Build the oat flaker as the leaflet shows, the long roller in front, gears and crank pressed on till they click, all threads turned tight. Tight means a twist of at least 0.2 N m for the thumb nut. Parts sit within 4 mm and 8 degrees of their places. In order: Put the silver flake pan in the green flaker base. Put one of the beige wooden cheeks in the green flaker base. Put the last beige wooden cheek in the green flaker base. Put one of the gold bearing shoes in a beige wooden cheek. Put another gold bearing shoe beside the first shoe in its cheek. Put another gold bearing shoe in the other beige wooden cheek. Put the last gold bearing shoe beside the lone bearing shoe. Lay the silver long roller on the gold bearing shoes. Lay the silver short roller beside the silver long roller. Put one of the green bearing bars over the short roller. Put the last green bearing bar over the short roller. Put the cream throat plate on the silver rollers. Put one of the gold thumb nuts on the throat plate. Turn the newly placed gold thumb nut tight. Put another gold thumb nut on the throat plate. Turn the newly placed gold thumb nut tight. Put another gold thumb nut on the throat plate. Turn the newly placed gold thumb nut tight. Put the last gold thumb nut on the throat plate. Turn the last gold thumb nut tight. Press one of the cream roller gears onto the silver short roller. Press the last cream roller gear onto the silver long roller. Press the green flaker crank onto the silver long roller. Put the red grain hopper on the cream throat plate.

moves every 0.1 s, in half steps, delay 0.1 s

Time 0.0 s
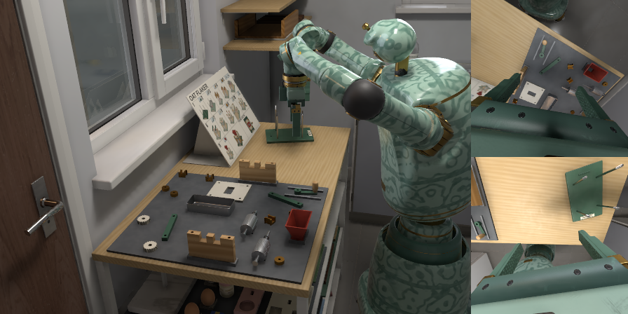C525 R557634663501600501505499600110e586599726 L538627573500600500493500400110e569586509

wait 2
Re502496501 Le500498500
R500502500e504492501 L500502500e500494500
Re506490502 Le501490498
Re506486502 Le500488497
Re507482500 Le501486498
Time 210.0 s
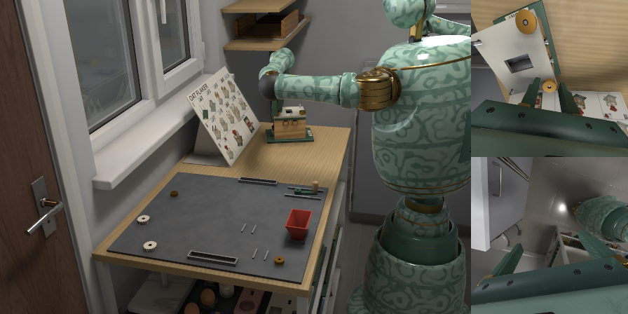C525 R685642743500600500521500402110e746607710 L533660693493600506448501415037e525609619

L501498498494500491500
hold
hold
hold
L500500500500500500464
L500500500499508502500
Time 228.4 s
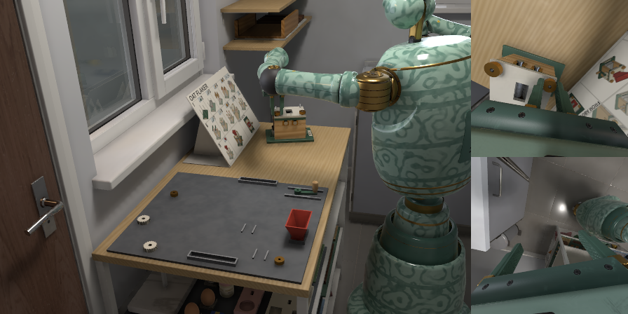C525 R685642743500600500521500402110e746607710 L534660694500600501401500515023e526607621

L500500497500608503500
L498500499500608503500
L498500499499608502500
L498500499500608500500
L498500499500608500500
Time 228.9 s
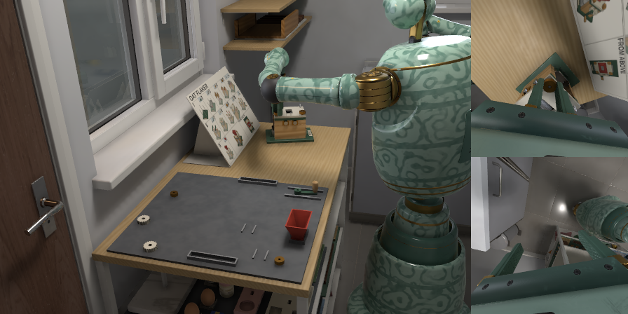C525 R685642743500600500521500402110e746607710 L534660693500600501454499589023e526612621

L498500499502608501500
L498500499502610501500
L498500499502608501500
L500500500502610501500
L499500502502608501500
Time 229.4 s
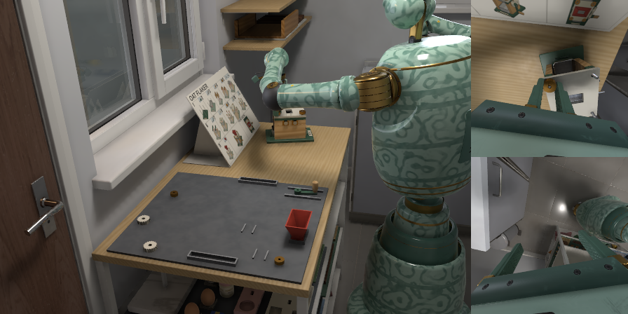C525 R685642743500600500521500402110e746607710 L534660693500600501553499585023e528619622

L500500500502610501500
L500500500500610500500e515532506
L500500500500602500500
L500500500502562501500
hold
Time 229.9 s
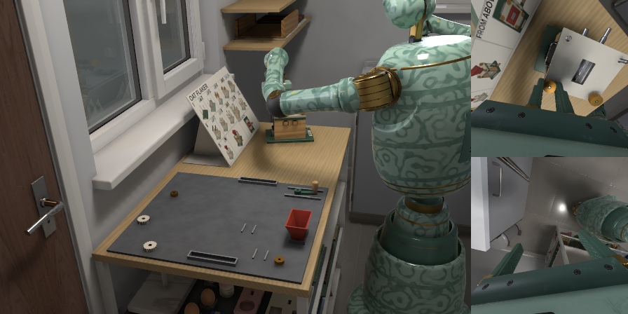C525 R685642743500600500521500402110e746607710 L533660693500600501600500504022e531626624

hold
hold
L500500500500500500514
L500500500500492500500
L502500501502454501500
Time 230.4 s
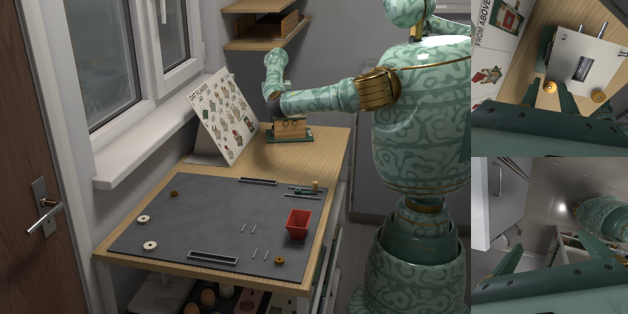C525 R685642743500600500521500402110e746607710 L533660693500600501600500501036e531627624

L501498498502416501500
L501498498500398500500
L501498498500394497500
L500498500501394498500
L498498499500394500500
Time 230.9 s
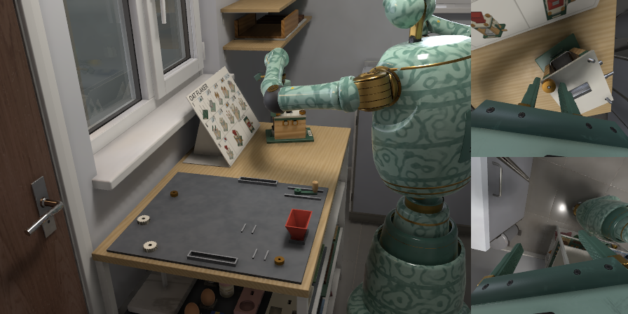C525 R685642743500600500521500402110e746607710 L534660693500600501567499575036e529621622

L498498499500394500500
L500500500500396500500
L501498498501396498500e496484499
L501498498501396498500
L501500498501394498500
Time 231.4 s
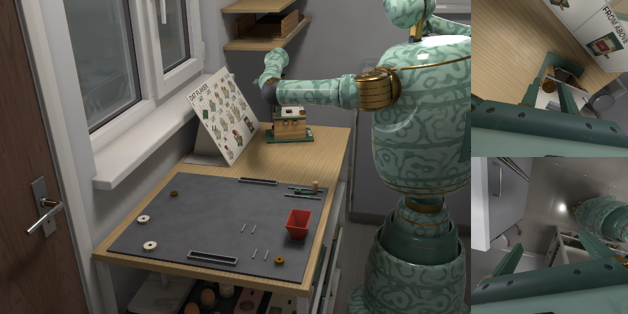C525 R685642743500600500521500402110e746607710 L534660693500600502472498596036e527615621

L498498499500396500500
L498498499498394499500
L500498500500394497500
L501498498501394498500
L501498498500396500500
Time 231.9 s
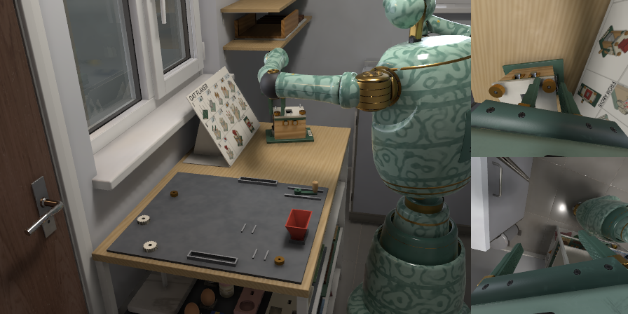C525 R685642743500600500521500402110e746607710 L533661693500600501404500527036e526608621

L500498500500394500500
L500498500501396498500
L500498500501396498500
L501498498500404500500
L501498498500440500500
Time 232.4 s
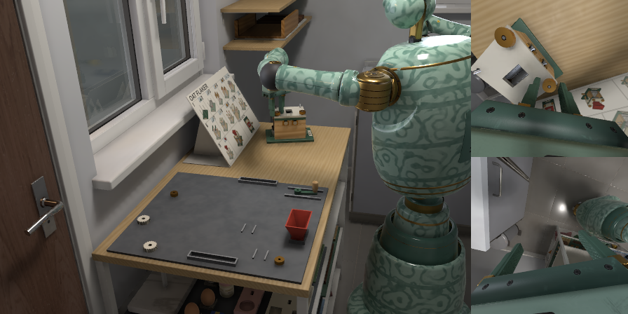C525 R685642743500600500521500402110e746607710 L533660693500600501426501433036e526601621

hold
hold
L500500500500500500464
hold
hold
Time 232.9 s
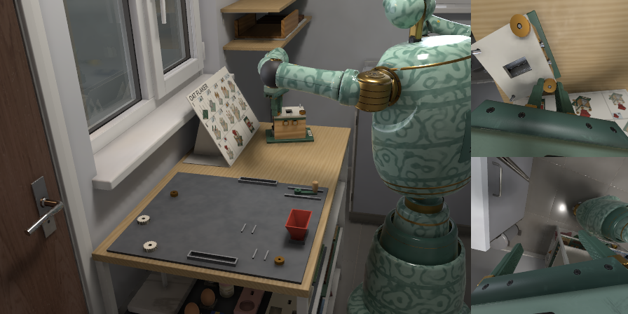C525 R685642743500600500521500402110e746607710 L533660693499600501439500421023e526599621

hold
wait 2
L501500498500546500500
L501500498500592500500
L501500498500606500500
L500500497500606500500
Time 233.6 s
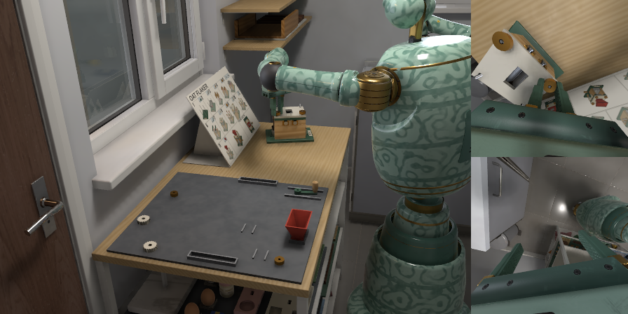C525 R685642743500600500521500402110e746607710 L534660694500600501411500454022e526602621

L500500497500606500500
L500500497500606500500
L500500497499606502500
L500500497499606502500
L498500499500604503500
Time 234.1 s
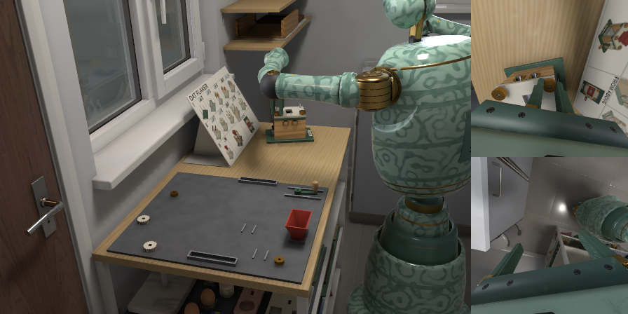C525 R685642743500600500521500402110e746607710 L534660694500600501420500560022e526610621

L498500499500606503500
L498500499500606503500
L498500499502608501500
L498500499502610501500
L500500500500482500500
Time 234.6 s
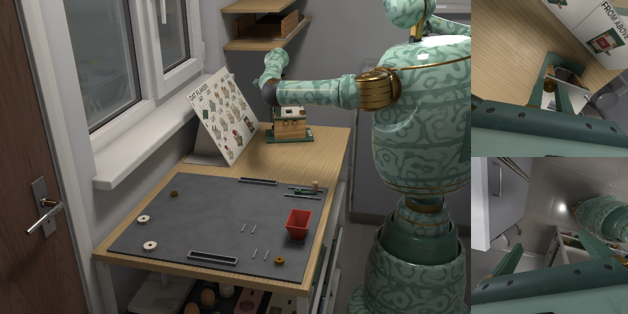C525 R685642743500600500521500402110e746607710 L534660693500600501496499600023e527616621

hold
hold
hold
hold
L503498500500500500516
hold
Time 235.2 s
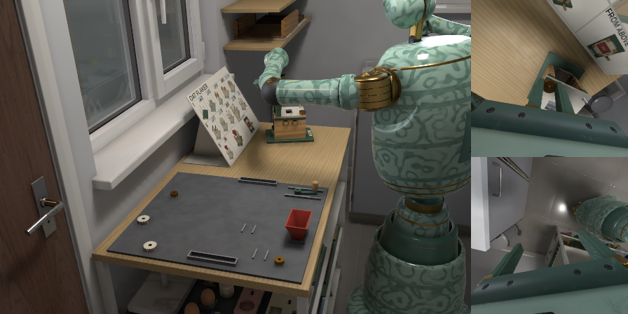C525 R685642743500600500521500402110e746607710 L534661693500600501479499598022e527615621

hold
hold
L498496499
L497478498500496500500
L493460492500490500500
L474466468500474503500
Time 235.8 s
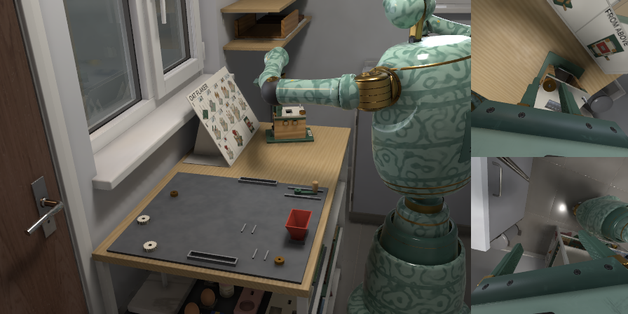C525 R685642743500600500521500402110e746607710 L534659693500600501478499597038e527613622

L451484443501456506500
L435500426502444504500
L430510420502440504500
L429514419502438504500
L430514420502440504500
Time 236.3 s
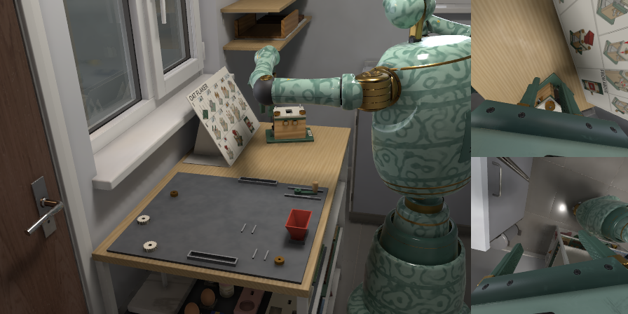C525 R685642743500600500521500402110e746607710 L520655678496600502440496580038e519609605

L429514419502440504500
L429514419504438505500
L429516419504438505500
L430514420505440504500
L429514419506440505500
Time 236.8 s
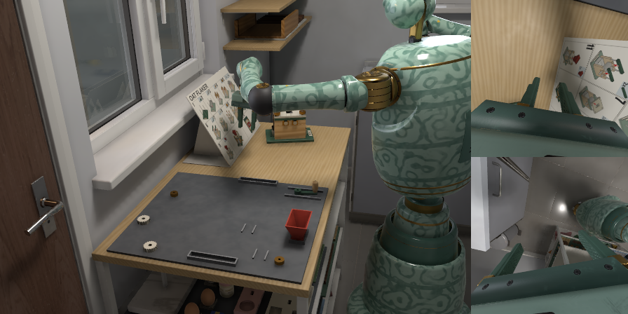C525 R685642743500600500521500402110e746607710 L501660656491600502406491532038e516609584

L429514419505438506500
L430516417506438505500
L430514420508440506500
L429514419510440507500
L430514420511440506500
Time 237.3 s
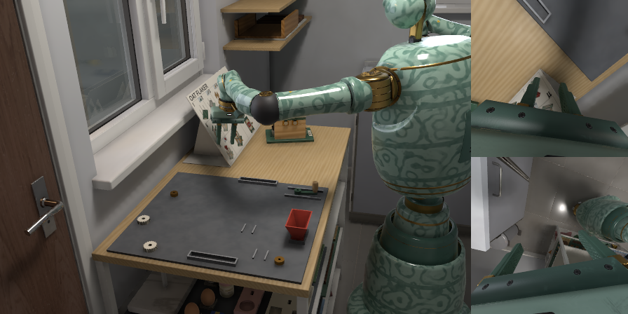C525 R685642743500600500521500402110e746607710 L481664633486599501404487474038e517610566

L430514420509440504500
L429514419509438504500
L429514419511440506500
L430514420512440507500
L430514417512440507500
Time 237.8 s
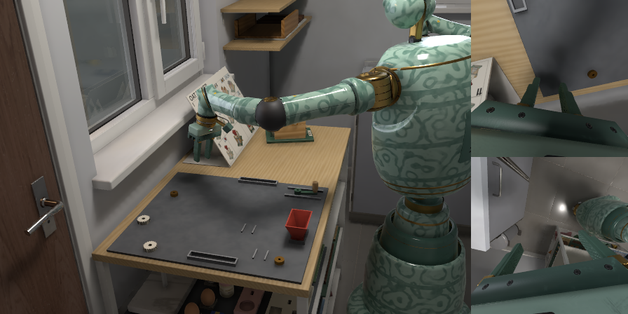C525 R685642743500600500521500402110e746607710 L461668611481598501436489424038e520610557

L432516421512442507500
L432524424515442506500
L439530434512448507500
L460536460508464506500
L481538486505484504500
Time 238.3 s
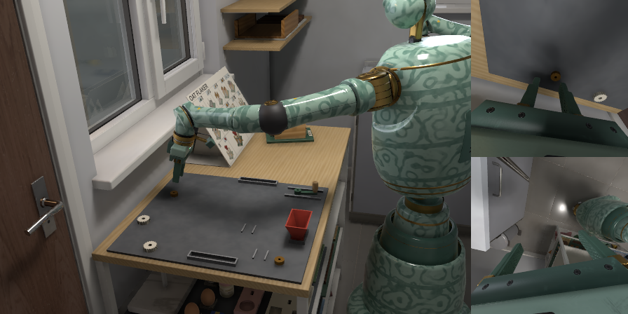C525 R685642743500600500521500402110e746607710 L442675589475597502490499401038e520614557

L494524498502496501500
L499508502
hold
hold
hold
hold
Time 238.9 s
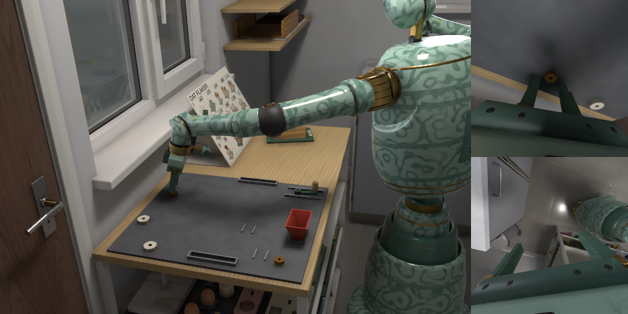C525 R685642743500600500521500402110e746607710 L440680588474597502494500400038e520615559

L498514499500498500500
L494528498
L493530500
L494522501
L498510499
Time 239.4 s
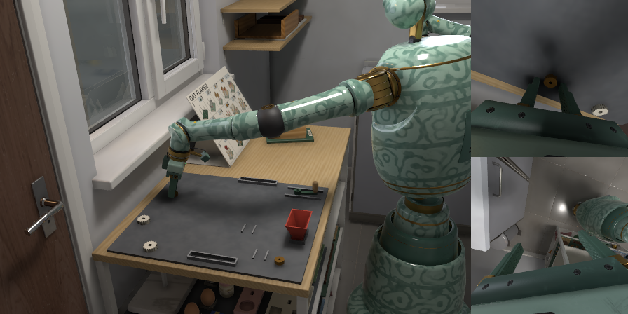C525 R685642743500600500521500402110e746607710 L439686588474597502495500400038e519618562

hold
hold
L500500500499500502462
hold
L500500500500500500500
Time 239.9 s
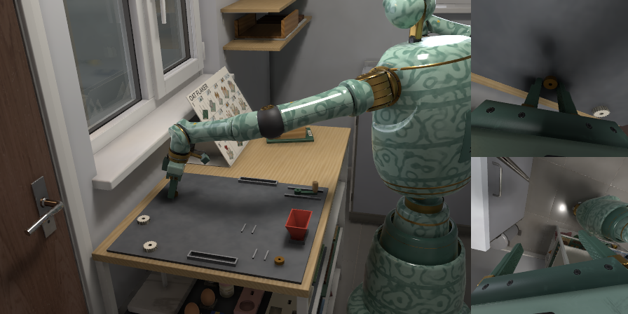C525 R685642743500600500521500402110e746607710 L438686588474596501495500400022e519618562

hold
L501496498
L504478501
L512458507
L535454526e505470466
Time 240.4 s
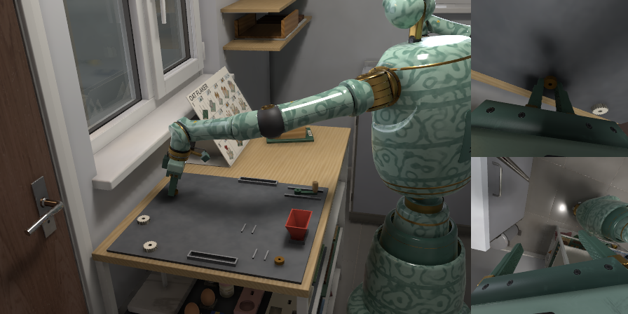C525 R685642743500600500521500402110e746607710 L439683588474596501495500400022e519617561

L555458549
L567468563501500498500
L573474570
L574478571
L575480574
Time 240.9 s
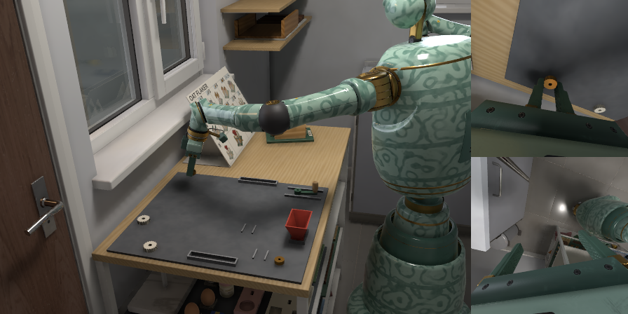C525 R685642743500600500521500402110e746607710 L457673605473596501495500400022e521611553

L575478574501498498500
L573478575
L572480577
L572480577e487492538
L569478577
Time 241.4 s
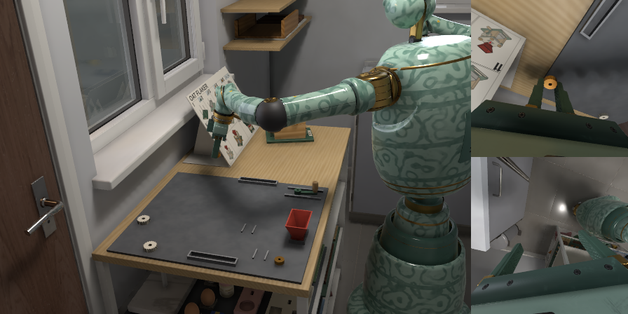C525 R685642743500600500521500402110e746607710 L477668626474596502496500400022e519610559

L567478578
L567478581
L566478582
L563480583500498500500
L562480584
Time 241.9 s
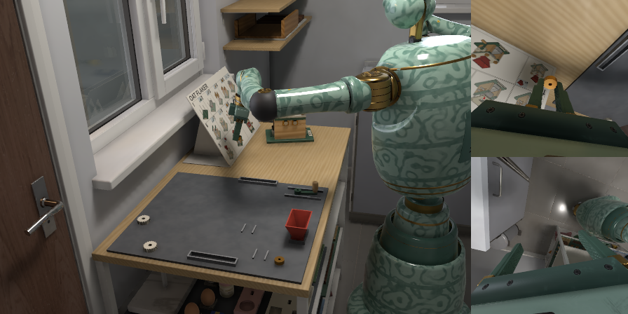C525 R685642743500600500521500402110e746607710 L495662648474596501496500400022e516608576

L560478583
L557478583
L555478587503500500500
L552478587
L551478589
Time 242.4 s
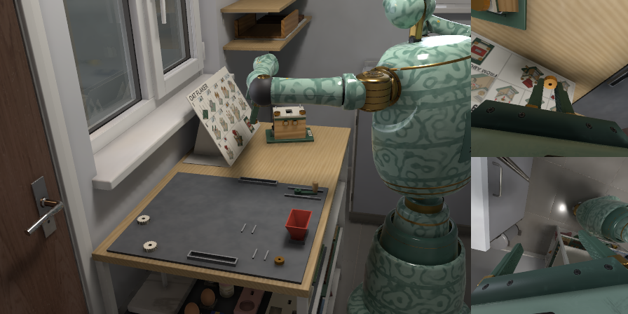C525 R685642743500600500521500402110e746607710 L509657670474597502497501400022e517605595

L550478590
L550478590
L549478592
L549478592
L548480589502498501500
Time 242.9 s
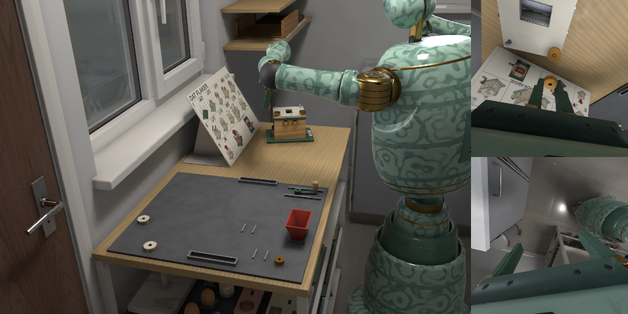C525 R685642743500600500521500402110e746607710 L524650698474597501497500400022e529600625

L545488587
L538498579
L521516551
L506528519
L498522503
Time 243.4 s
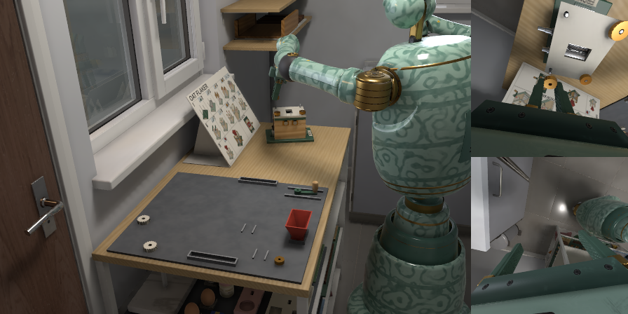C525 R685642743500600500521500402110e746607710 L532652714474597501498501400022e543602641

hold
hold
hold
hold
L500504497
L500508497
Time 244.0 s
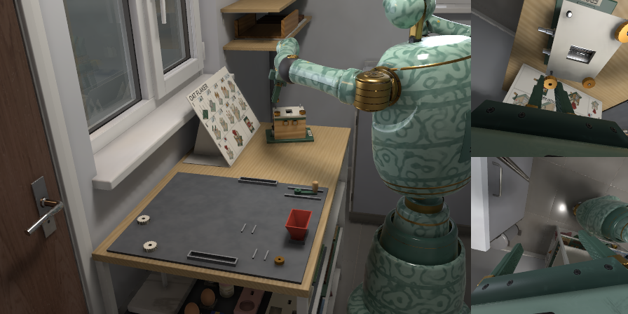C525 R685642743500600500521500402110e746607710 L532653714474597502498501400022e543602641

L500510497498500499500
L500510500
L500510500
L501510498
L501510498
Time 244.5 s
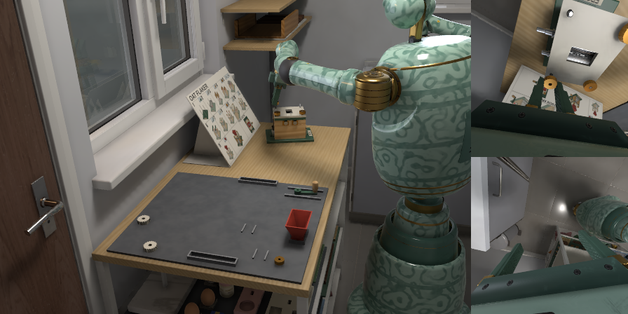C525 R685642743500600500521500402110e746607710 L532656714474597501498500400022e543604642

L501510498
L500510500
L500508500
hold
L501498498
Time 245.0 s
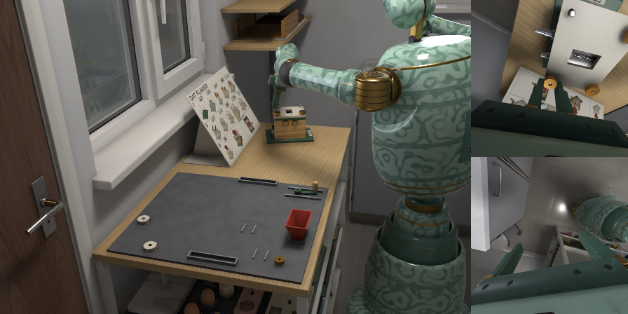C525 R685642743500600500521500402110e746607710 L532659714474597501498500400022e543605642

hold
hold
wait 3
L501498498500500500515
hold
hold
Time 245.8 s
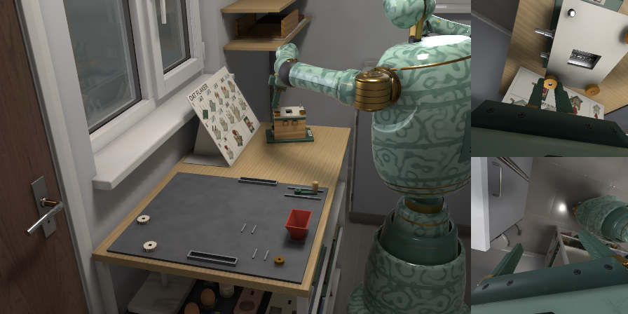C525 R685642743500600500521500402110e746607710 L532659714474597501498500400024e543605642

hold
L501500498499500494500
L504500498499500484500
L506502499500500480500
L506502499498500479500
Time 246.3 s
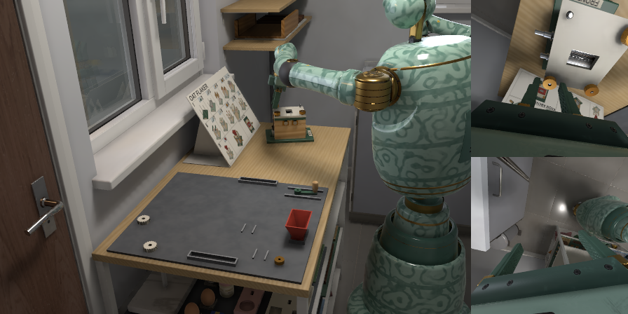C525 R685642743500600500521500402110e746607710 L533659714480598500498500400037e543606642

L507500500500500477500
L507500500500498477500
L504502498500498483500
hold
hold
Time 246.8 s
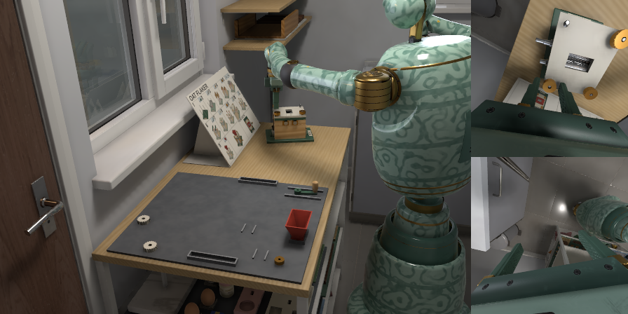C525 R685642743500600500521500402110e746607710 L534660714499600500498500400037e544607643

L500498500500500500500
hold
hold
L500498497500500500463
L500498497500508500500
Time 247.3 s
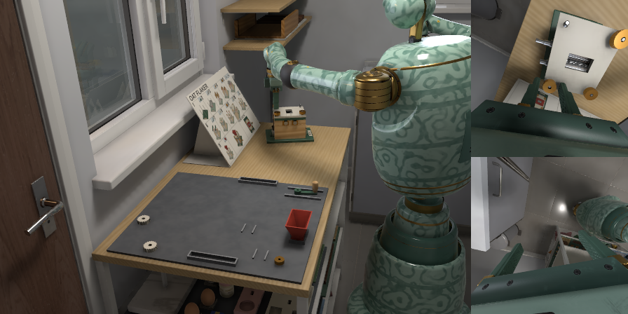C525 R685642743500600500521500402110e746607710 L534660714500600500498500400032e544607643

L500498500500546500500
L500498500500586500500
L500498500500602500500
L500498500500606500500
L500498500501606498500
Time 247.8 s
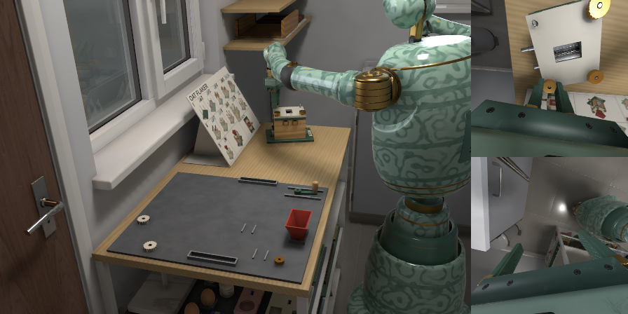C525 R685642743500600500521500402110e746607710 L534660714500600500447500415022e545609643

L501498498500604500500
L501498498500606500500
L501498498498604499500
L501498498500604500500
L501498498501604498500
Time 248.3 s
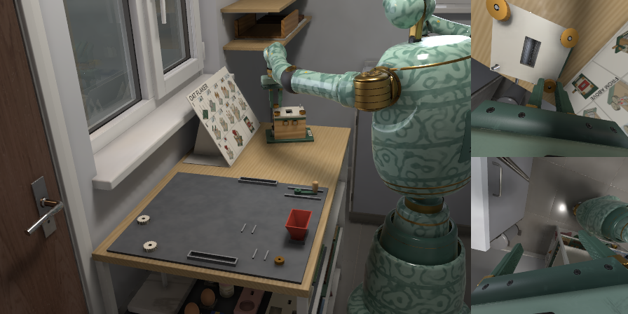C525 R685642743500600500521500402110e746607710 L534660714500600500400500500022e545612643

L501498498498606499500
L501498498498606499500e504500501
L501498498500606497500
L501498498500606497500
L501498498500604500500
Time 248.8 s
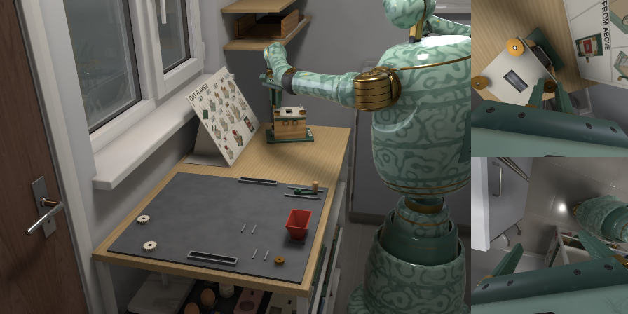C525 R685642743500600500521500402110e746607710 L534660714500600500447500585022e546614643

L501498498500606500500
L501498498500608500500
L501498498500608500500
L501498498500604497500
L501498498501606498500
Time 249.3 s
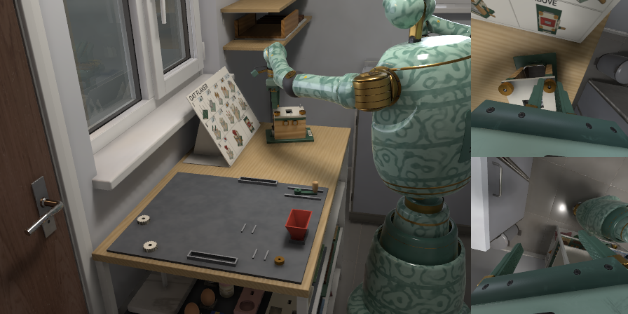C525 R685642743500600500521500402110e746607710 L534660714500600500543500590022e547616644

L501498498500606500500
L501498498500598500514
L501498498500560500500
L501498498500522500500
hold
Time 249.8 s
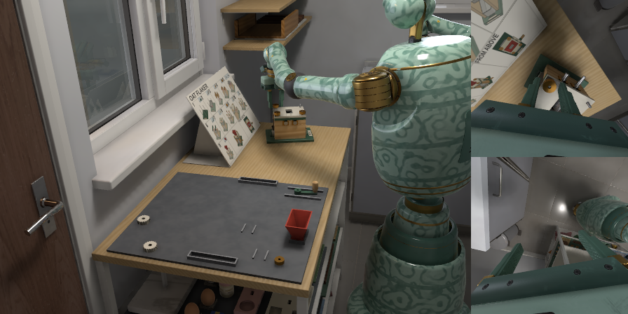C525 R685642743500600500521500402110e746607710 L534660714500600500597500524036e548618644

L500500500500492500500
L500500500500452500500e496490499
L501498498500410500500
L500498497500394500500
L498500499500392500500
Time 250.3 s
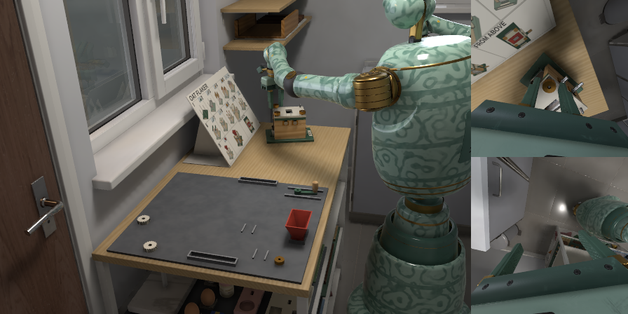C525 R685642743500600500521500402110e746607710 L534660714500600500577500564036e547616644

L500498500500392500500
L501498498500392500500
L501498498499392502500
L500498500499392502500
L500498500500392500500
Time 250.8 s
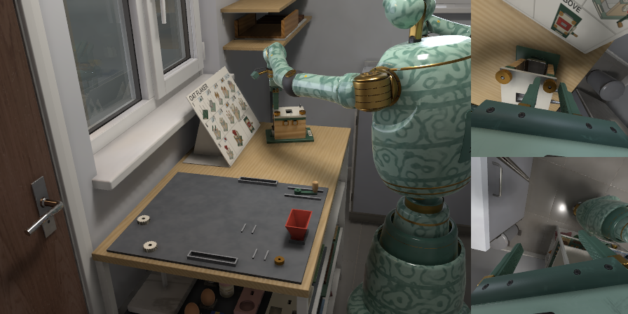C525 R685642743500600500521500402110e746607710 L534660714500600500493500600036e546615644

L501500498500392500500
L501500498500390500500e495488496
L501498498500390500500
L498498499499390502500
L498500499500392500500
